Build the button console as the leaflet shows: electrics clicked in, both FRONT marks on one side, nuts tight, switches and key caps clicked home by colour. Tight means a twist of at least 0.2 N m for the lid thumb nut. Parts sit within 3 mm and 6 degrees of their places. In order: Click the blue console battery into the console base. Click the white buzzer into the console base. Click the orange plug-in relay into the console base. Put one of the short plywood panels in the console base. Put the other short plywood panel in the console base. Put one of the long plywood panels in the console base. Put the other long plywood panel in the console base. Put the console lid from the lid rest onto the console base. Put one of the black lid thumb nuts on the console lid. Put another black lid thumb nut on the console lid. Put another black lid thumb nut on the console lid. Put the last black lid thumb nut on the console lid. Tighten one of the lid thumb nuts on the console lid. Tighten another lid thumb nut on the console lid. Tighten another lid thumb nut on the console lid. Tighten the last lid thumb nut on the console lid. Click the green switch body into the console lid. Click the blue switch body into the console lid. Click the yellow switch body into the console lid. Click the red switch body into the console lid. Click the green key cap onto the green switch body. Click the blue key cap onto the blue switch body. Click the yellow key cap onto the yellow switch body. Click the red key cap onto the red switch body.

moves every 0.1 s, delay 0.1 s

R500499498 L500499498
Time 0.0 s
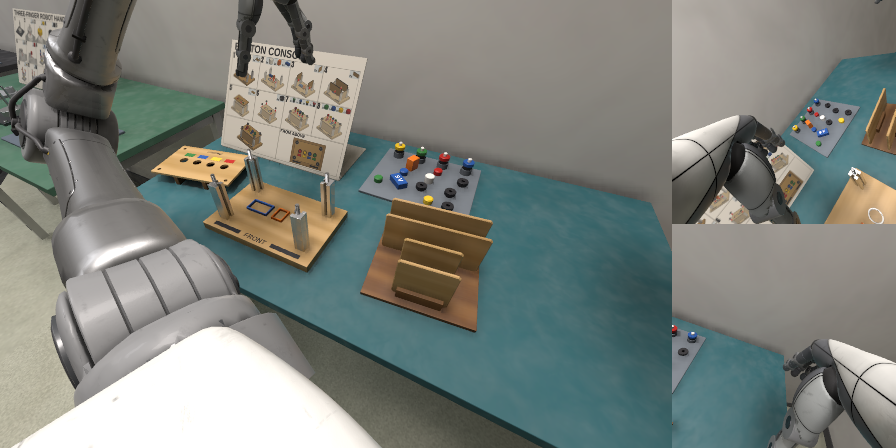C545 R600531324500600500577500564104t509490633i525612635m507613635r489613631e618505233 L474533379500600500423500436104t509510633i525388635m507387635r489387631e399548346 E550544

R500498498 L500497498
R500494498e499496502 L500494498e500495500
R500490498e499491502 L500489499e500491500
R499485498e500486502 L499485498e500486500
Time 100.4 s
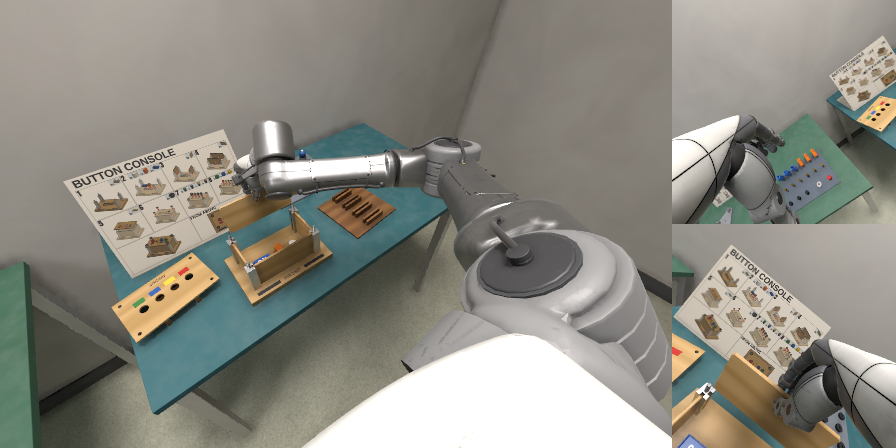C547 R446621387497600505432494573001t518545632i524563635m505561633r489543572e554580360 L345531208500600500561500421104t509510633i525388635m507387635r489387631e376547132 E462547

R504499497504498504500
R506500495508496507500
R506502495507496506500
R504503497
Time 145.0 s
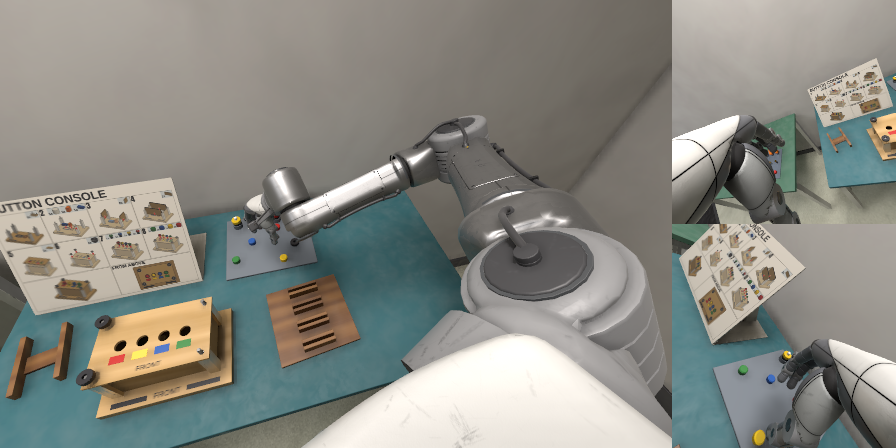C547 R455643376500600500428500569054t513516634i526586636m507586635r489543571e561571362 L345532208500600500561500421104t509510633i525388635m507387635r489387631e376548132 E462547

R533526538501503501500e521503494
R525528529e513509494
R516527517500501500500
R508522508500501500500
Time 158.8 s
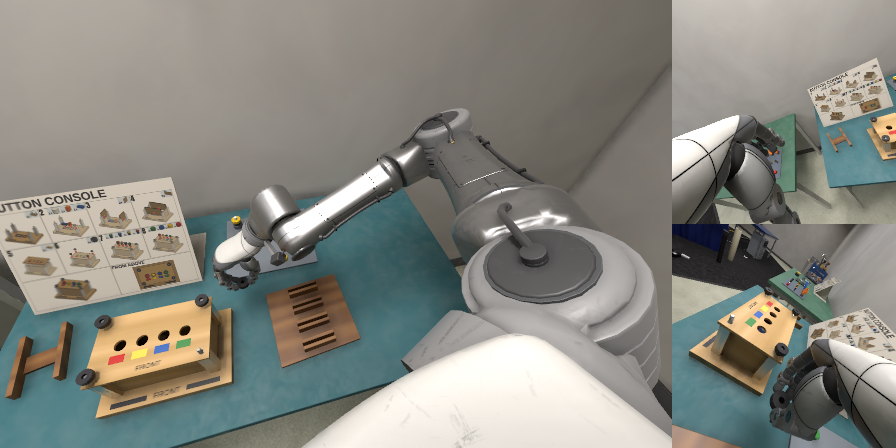C547 R442643333499600501402500479018t515532634i527566635m506566635r489547560e549569364 L345532208500600500561500421104t509510633i525388635m507387635r489387631e376547132 E462547

R481486442499484500500t501520494
R483489447500487500500t501520494
R486492453500490500500t501520494e462503496
R490497464499493500500t501520494e471505495
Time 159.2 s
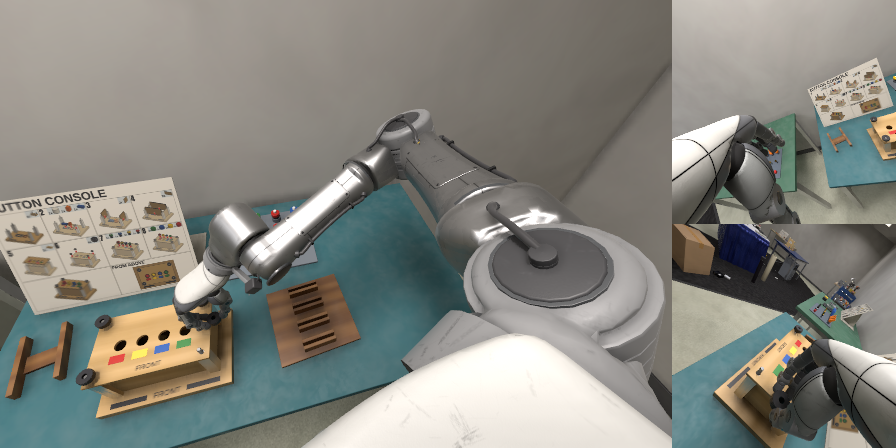C547 R434637309500600501409501458018t515532634i527566635m506566635r489547560e532570364 L346532208500600500561500421104t509510633i525388635m507387635r489387631e376547132 E462547

R494501476499496501500t500520494e481506495
R497502488t500520494e490505497
R500500496t500520493i497489496e496501499
Rt500520493e500500500
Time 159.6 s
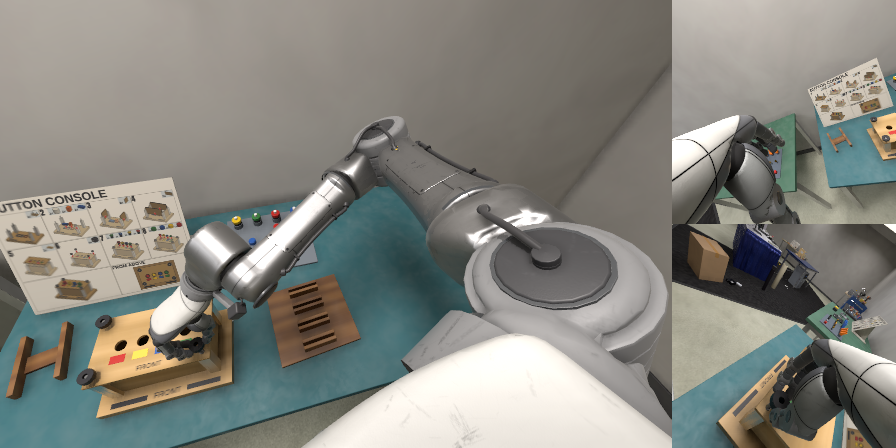C547 R431638298500600500413500452018t515532634i527566635m506566635r489547560e523573363 L346532208500600500561500421104t509510633i525388635m507387635r489387631e376548132 E462547

Rt500520494
R501500500t500520494
R501502500t500520494
R501504500500500499500t500521494
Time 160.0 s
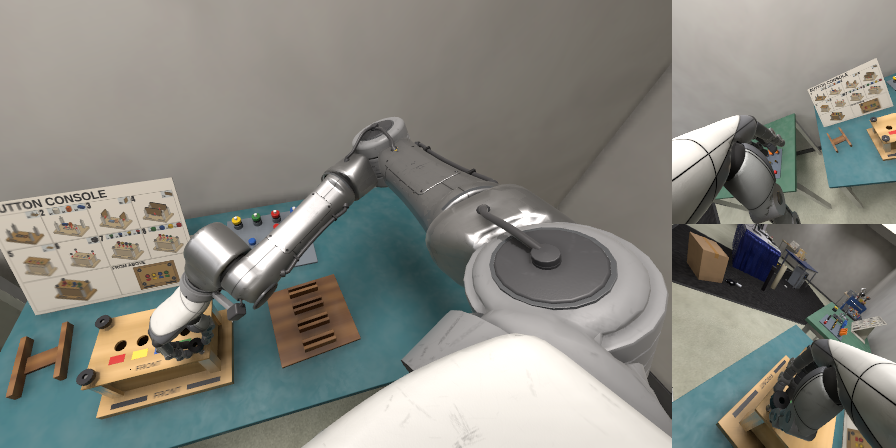C547 R430638298499600500412500452019t515531634i525566635m506566635r489547560e523573363 L346532208500600500561500421104t509510633i525388635m507387635r489387631e376548132 E462547

R501504500t500521494m500492497
R501504500t500521493
R501504500t500521493
R502504500t500521493
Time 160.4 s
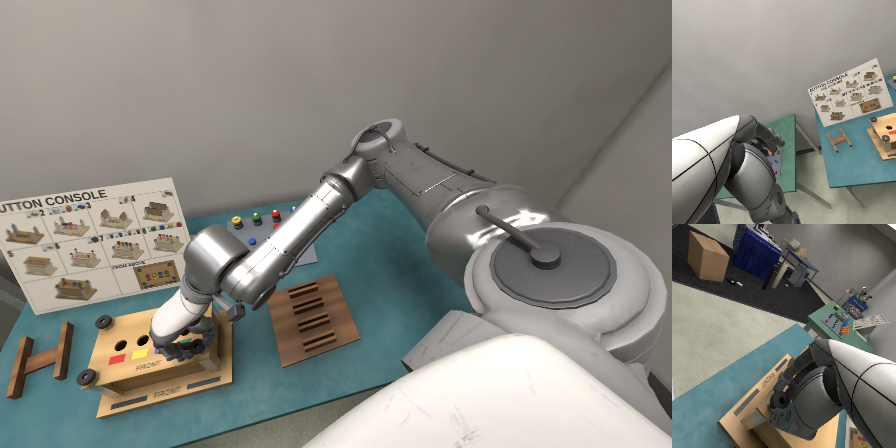C547 R430640298501600500412501452018t515532634i525566635m506566635r489547560e522574362 L346532208500600500561500421104t509510633i525388635m507387635r489387631e376548132 E462547

R502504500t500520493
R502506500t499520493
R502507500t499520494
R501505500t499519494m500491496
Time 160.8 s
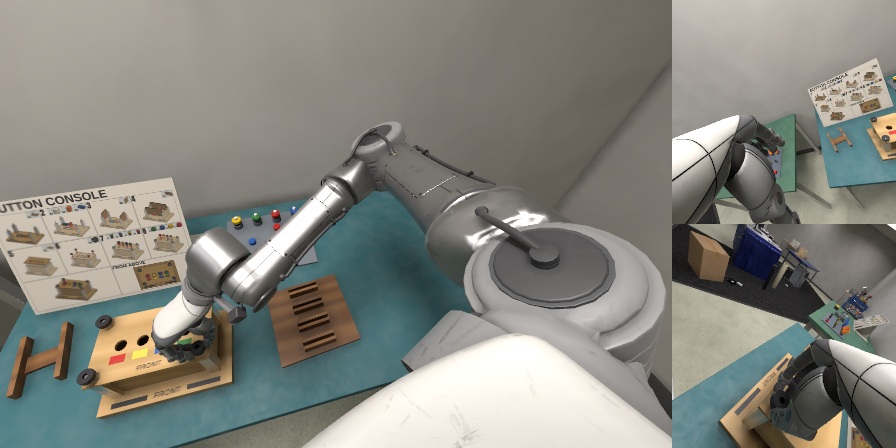C547 R430642298501600500412501452018t516532634i526567635m506567635r489547560e522576362 L346532208500600500561500421104t509510633i525388635m507387635r489387631e376548132 E462547

Rt499519494
Rt499520494
Rt499520494
Rt499520494
Rt499520494
Rt499520494 Lr500502500
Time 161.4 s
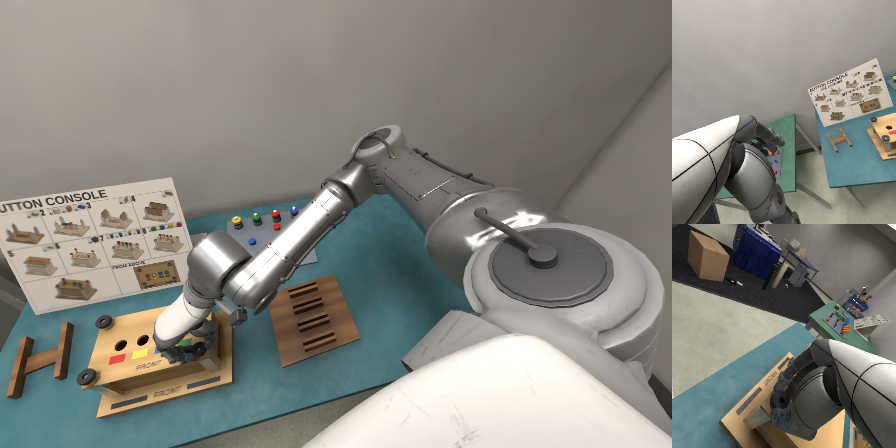C547 R430643298500600500412500452018t516532634i526567635m506566635r489547560e522576362 L346532209500600500561500421104t509510633i525388635m507387635r489387631e376548132 E462547

Rt499520494 Lr499521500
Rt499520494 Li501500500r499555485
Rt498520494 Lr500563458
Rt498520494 Lr501543444
Rt498520494 Lr502515458
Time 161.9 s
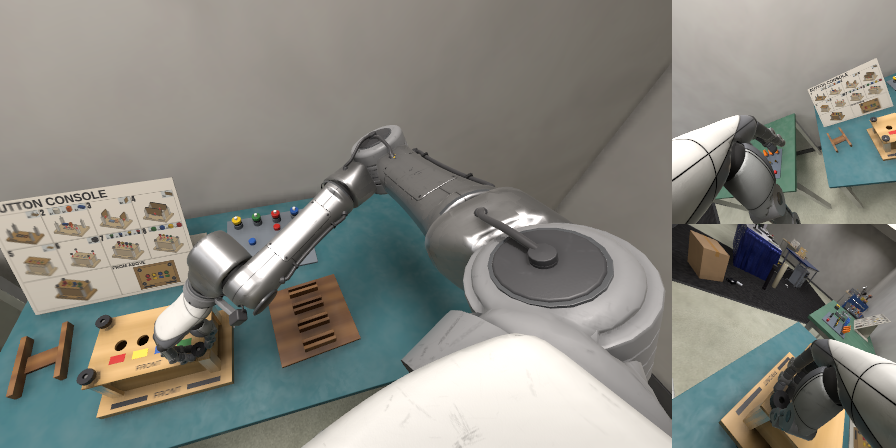C547 R430643298500600500412500452018t516532634i526567635m506566635r489547560e522576362 L346532209500600500561500421104t509510633i526388635m507387635r488442615e376548132 E462547

Rt498520494
Rt498520493 Lr501500494
Rt498515496i499491498m500494498 L503501501t501496501i500502501m500502500r500500498
R502500501t499505499i500497499m500498499 L506510508500502500500t501493501i500506501m500505500
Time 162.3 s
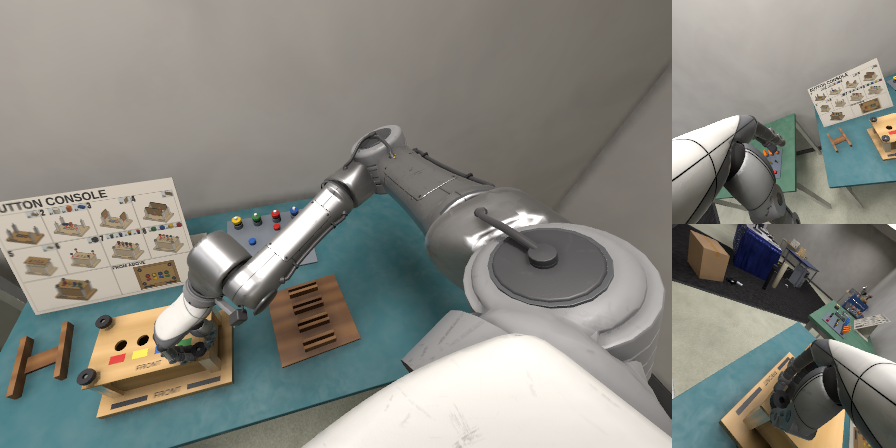C547 R430643298500600500412500452018t516532634i526567635m506566635r489547560e522576362 L346532209500600500561500421104t509510633i526388635m507387635r490457572e376548132 E462547

R502499501t500499500i500501500m500501500 L509521517500505500500t501491500i500509500m500508500
L514533526500509500500t502490500i500508499m500510500
Rt500499500i499500500 L517541532500513500500t502490500i500505498m500511500
Rt500499500i499500500m500501500 L519547536500517500500t502490500i500505499m500511500
